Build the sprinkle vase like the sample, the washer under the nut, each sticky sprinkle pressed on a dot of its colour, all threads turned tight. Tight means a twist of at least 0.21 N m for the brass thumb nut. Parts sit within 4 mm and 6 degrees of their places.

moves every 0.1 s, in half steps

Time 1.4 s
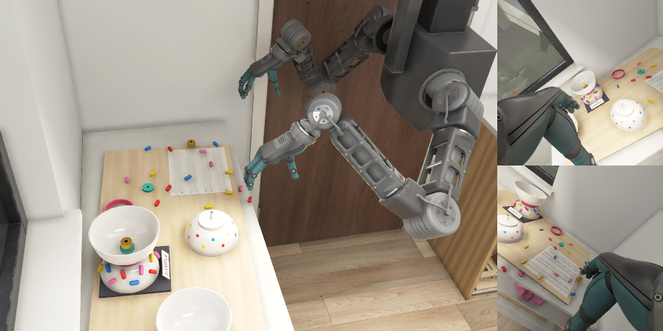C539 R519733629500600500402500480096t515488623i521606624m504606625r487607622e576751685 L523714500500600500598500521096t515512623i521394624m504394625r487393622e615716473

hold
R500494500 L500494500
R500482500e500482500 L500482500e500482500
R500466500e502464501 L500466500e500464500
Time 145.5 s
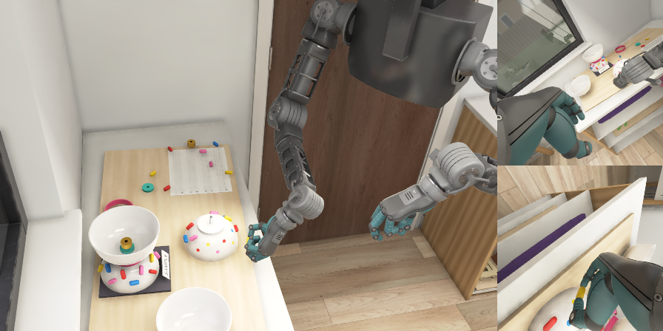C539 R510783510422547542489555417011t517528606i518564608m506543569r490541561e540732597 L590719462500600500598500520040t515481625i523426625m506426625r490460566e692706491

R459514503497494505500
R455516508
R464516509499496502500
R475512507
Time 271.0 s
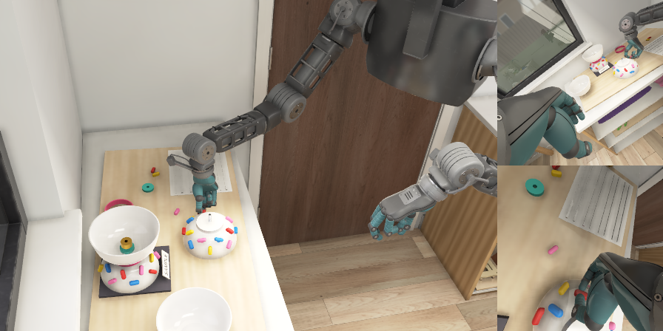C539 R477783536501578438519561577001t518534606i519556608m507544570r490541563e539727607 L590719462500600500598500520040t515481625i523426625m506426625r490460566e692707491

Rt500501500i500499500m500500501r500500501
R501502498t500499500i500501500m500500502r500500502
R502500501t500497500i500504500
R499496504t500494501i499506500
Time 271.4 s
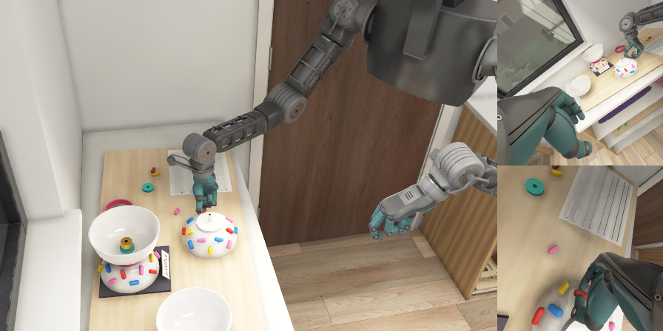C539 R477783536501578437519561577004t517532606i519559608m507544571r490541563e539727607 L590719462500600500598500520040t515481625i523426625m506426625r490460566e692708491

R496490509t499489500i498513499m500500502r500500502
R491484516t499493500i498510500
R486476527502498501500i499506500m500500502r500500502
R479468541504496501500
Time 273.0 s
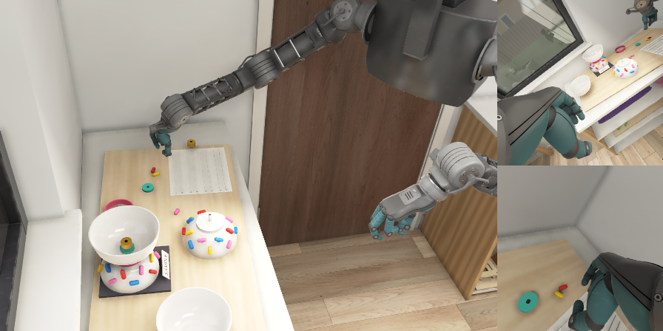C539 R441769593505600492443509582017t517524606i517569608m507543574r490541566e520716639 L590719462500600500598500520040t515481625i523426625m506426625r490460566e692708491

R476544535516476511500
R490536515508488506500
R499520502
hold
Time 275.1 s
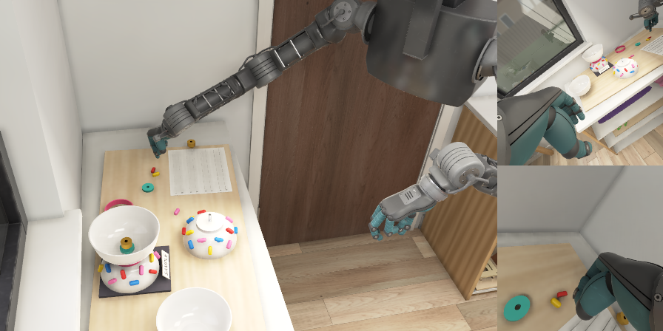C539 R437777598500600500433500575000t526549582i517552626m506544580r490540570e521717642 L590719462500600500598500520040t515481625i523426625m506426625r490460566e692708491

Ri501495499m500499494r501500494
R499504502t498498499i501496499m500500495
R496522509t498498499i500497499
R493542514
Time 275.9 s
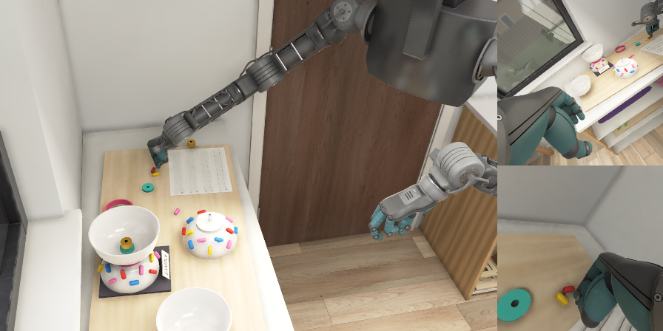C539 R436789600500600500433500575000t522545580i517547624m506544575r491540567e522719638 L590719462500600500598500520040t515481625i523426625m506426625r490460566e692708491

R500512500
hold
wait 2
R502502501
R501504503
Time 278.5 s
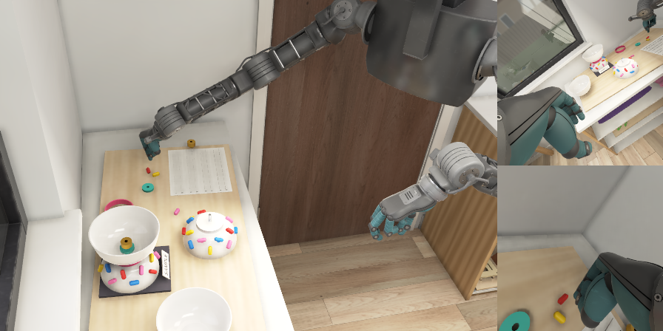C539 R430778600500600500433500575000t522545580i517547624m506544575r491540567e519715637 L590719462500600500598500520040t515481625i523426625m506426625r490460566e692708491

hold
hold
hold
Ri500501500
Rt499500507i499509503
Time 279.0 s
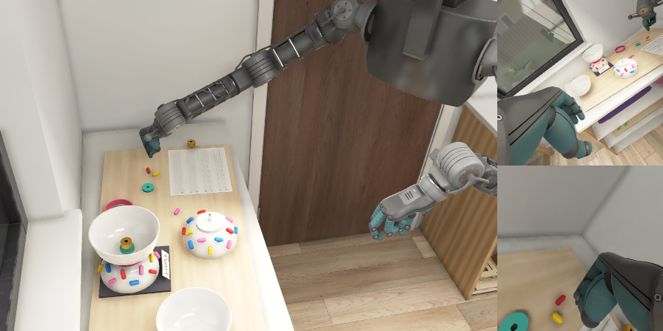C539 R430777600500600500433500575000t522544580i517547624m506544575r491540567e518714638 L590719462500600500598500520040t515481625i523426625m506426625r490460566e692708491

Rt497493527i497528505
Rt495470542i497541503
Rt495447533i499547497
Rt497453515i501534495
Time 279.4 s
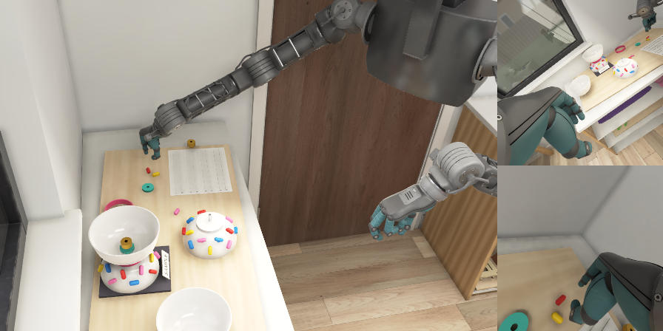C539 R430777600500600500433500575032t517517623i515585628m506544575r491540567e518715638 L590719462500600500598500520040t515481625i523426625m506426625r490460566e692708491

Ri501521495
Rt499489498
hold
hold
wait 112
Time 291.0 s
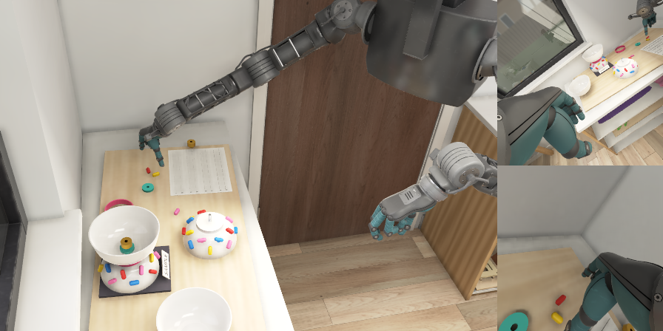C539 R430777600500600500433500575070t515487623i516602625m506544575r491540567e518715638 L590719462500600500598500520040t515481625i523426625m506426625r490460566e692708491

R504478505t500516501i499488500
R507464507499498502500
R504486508t500514498i500489499
R504518505500500500500t500509492i500489487
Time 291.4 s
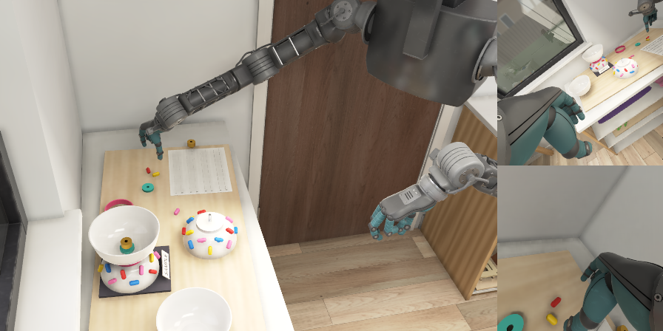C539 R431773601499600500433500574048t515503624i515590625m506544575r491540567e519714642 L590719462500600500598500520040t515481625i523426625m506426625r490460566e692708491

R504522501t501512484i501488483
Rt501509485i501491485
Rt501511490i501491493
Rt500503498i500501500
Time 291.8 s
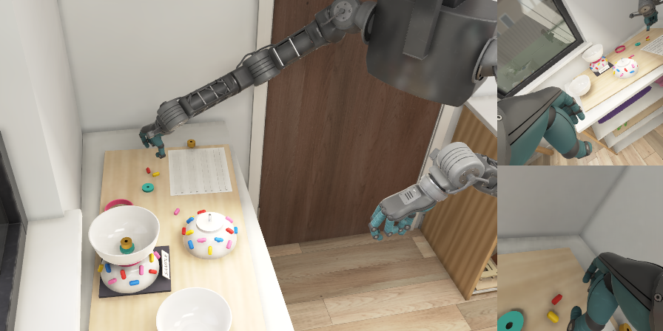C539 R432776601500600500433500574028t516517607i516575608m506544575r491540567e519715641 L590719462500600500598500520040t515481625i523426625m506426625r490460566e692708491

Rt500505499i500496499m500500498r500500498
Rt501504500i501495500m500500499r499500500
Rt501504499i501494499
Rm500500501r500500501
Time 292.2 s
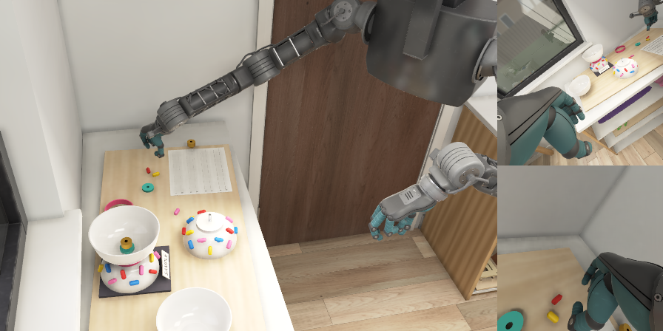C539 R432776601500600500433500574019t517522607i517570608m506544574r490540566e519715641 L590719462500600500598500520040t515481625i523426625m506426625r490460566e692708491

Rt500501500
Rt500502500
Rt500499500i500499500
Rt508504502i499505504m500500503
Rt532520501i499525510m499506524r500498511
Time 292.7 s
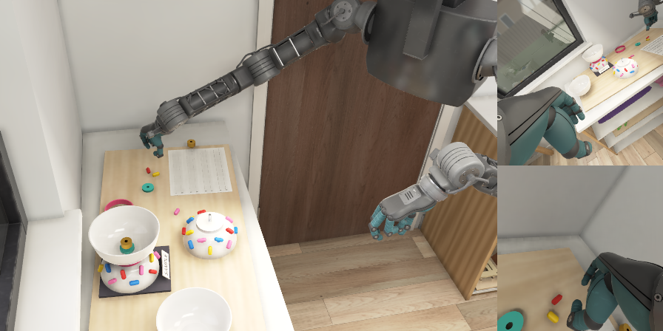C539 R432776601500600500433500574018t519524607i517570608m506543575r490540566e519715641 L590719462500600500598500520040t515481625i523426625m506426625r490460566e692708491

Rt546540492i501552504m497543550r498515541
Rt540554478i508561488m497596532r494563551
Rt513557468i510542483m497599500r493602518
Rt492544472m503564477r495585489
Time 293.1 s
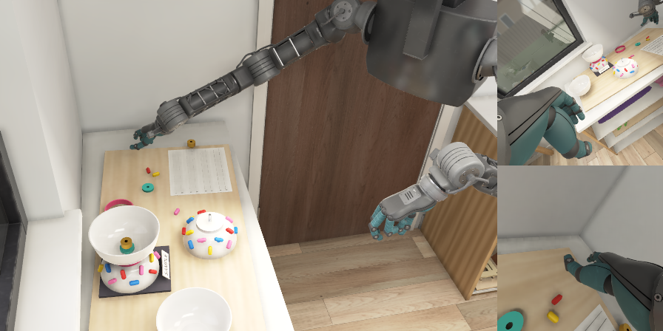C539 R432776601500600500433500574038t570579590i523635605m502631620r485601621e519715641 L590719462500600500598500520040t515481625i523426625m506426625r490460566e692708491

Rt492522484i504507494m502513491r499533486
Rt494506496i499497504m502496503r500506495
Rt497489508i492469522m500469517r500485510
Rt490474514i490437528m500421507r503442514
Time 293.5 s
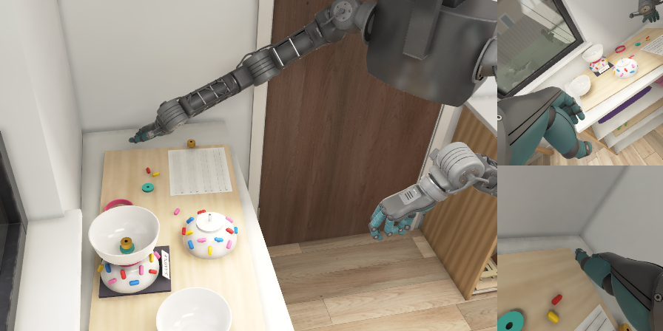C539 R432776601499600500433500574020t559599577i523631609m504637615r483634607e519715641 L590719462500600500598500520040t515481625i523426625m506426625r490460566e692708491

Rt479461511i494421517m501409473r506409485
Rt467456498i499440503m502434453r506425453
Rt473468493i502468496m502476461
Rt486483494i501491498
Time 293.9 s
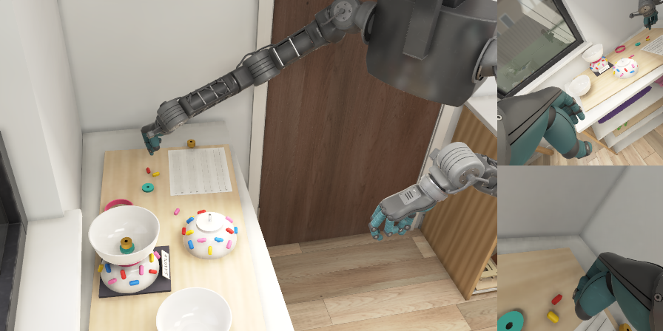C539 R432776601500600500433500574000t526548583i517551626m506544578r490540572e519715641 L590719462500600500598500520040t515481625i523426625m506426625r490460566e692708491

Rt495496497i501495499m500499494r500499493
R500502500t498498499i500498500m500500497r500500495
R498520499i500498499
R498544499501500498500t498498499
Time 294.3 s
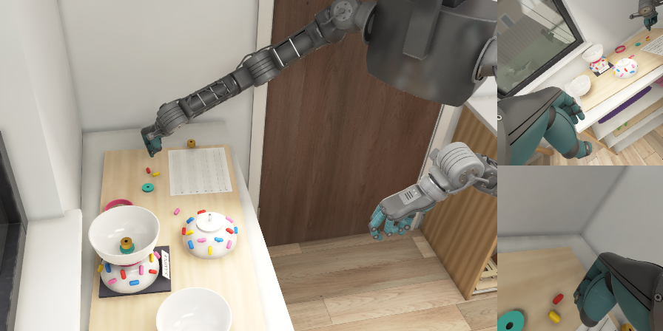C539 R431779601500600500433500574000t523545581i517547624m506543574r490540566e519715640 L590719462500600500598500520040t515481625i523426625m506426625r490460566e692708491

R500556500
R503554499
R500540500i500502501
R500526500i500502501
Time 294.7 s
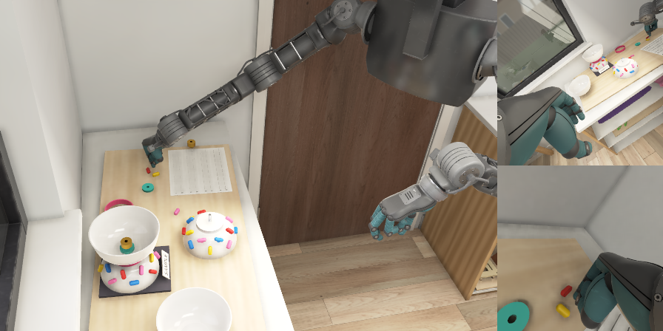C539 R432789601500600500433500574000t522544580i518546624m506543574r490540566e520717635 L590719462500600500598500520040t515481625i523426625m506426625r490460566e692708491

R499514502
R500506500
hold
hold
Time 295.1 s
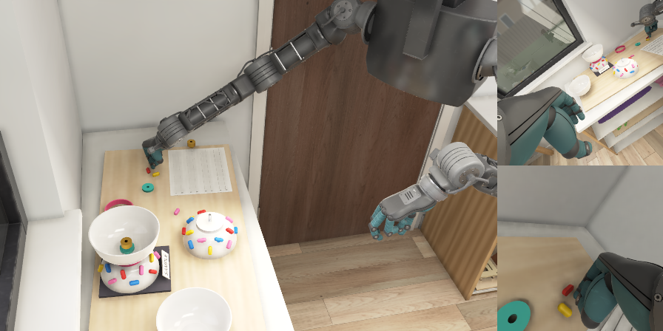C539 R432790601500600500433500574000t521544580i518548624m506543574r490540566e521717634 L590719462500600500598500520040t515481625i523426625m506426625r490460566e692708491

hold
R500502500500502500500
R500506500
R497506498
R492502497
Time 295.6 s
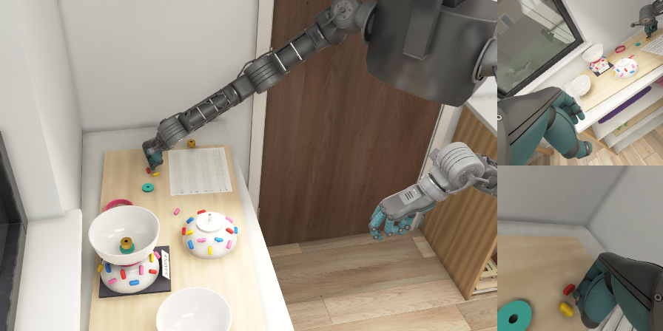C539 R431791601500600500434500575000t521544580i518548624m506543574r490540566e521717633 L590719462500600500598500520040t515481625i523426625m506426625r490460566e692708491

R489498495
R489500495
R490500493
R490500493
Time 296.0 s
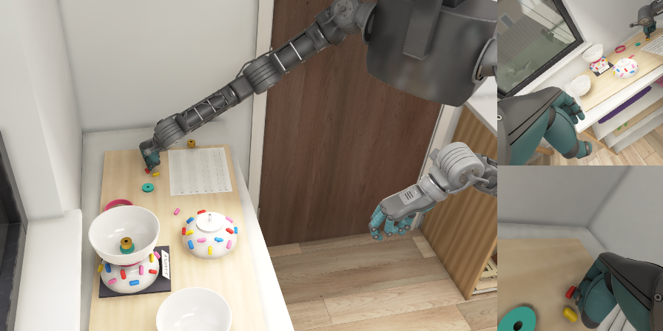C539 R429791600500600500434500575000t521544580i518548624m506543574r490540566e519715629 L590719462500600500598500520040t515481625i523426625m506426625r490460566e692708491

R490500493
R490500493
R489500495
R491500496
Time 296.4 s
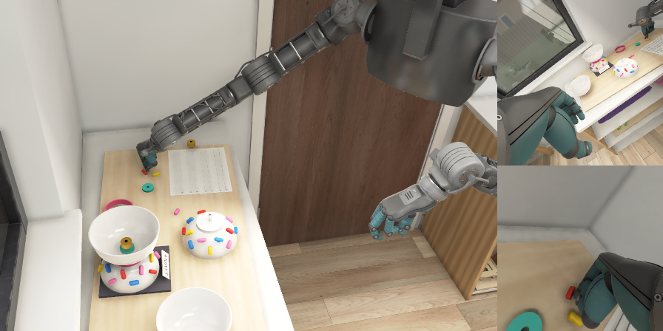C539 R427791599500600500434500575000t521544580i518548624m506543574r490540566e518713625 L590719462500600500598500520040t515481625i523426625m506426625r490460566e692708491

hold
hold
hold
R500500500
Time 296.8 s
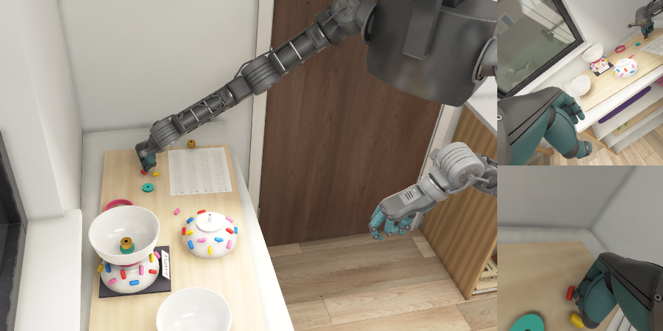C539 R426791598500600500434500575000t521544580i518548624m506543574r490540566e518712623 L590719462500600500598500520040t515481625i523426625m506426625r490460566e692708491

R500498500
R503494502
R505484503
R502466501
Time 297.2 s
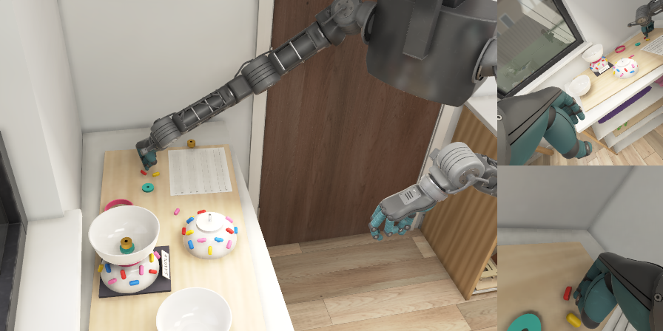C539 R427789599500600500434500575000t521544580i518548624m506543574r490540566e518713626 L590719462500600500598500520040t515481625i523426625m506426625r490460566e692708491

R497448498
R496442499
R498450499
R500472500
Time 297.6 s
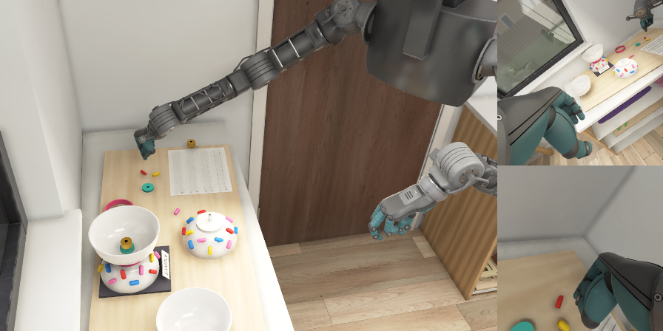C539 R426777598500600500434500575000t521544580i518548624m506543574r490540566e517713631 L590719462500600500598500520040t515481625i523426625m506426625r490460566e692708491

hold
hold
hold
Rt499500501i499502501
Rt499501509i498512503
